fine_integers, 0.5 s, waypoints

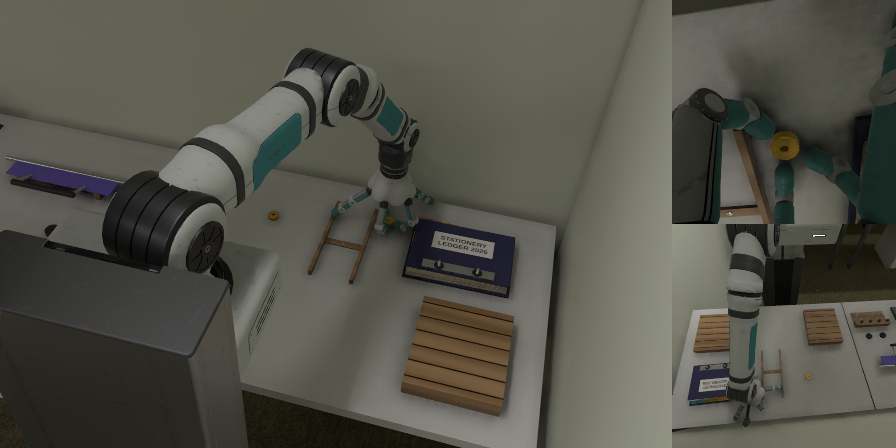R 695 -172 5, 0 1 -100, -88 -48 0, 36, tips 0 -26 133, 112 -36 130, 15 21 132, -15 21 132, -115 -37 127. Base. Camera -487 -351 1135, 70 18 -69, 27 -96 2
69534,-17205,478,-26948,16052,66,3569,0,-2601,13263,11150,-3609,13049,1483,2085,13221,-1493,2121,13223,-11480,-3703,12705,0,0,0

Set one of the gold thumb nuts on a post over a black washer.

69396,-17215,-195,-26986,16088,14,2319,0,-1857,13264,11250,-3709,12949,1133,1509,13229,-1125,1548,13231,-11260,-3677,12908,0,-13,0
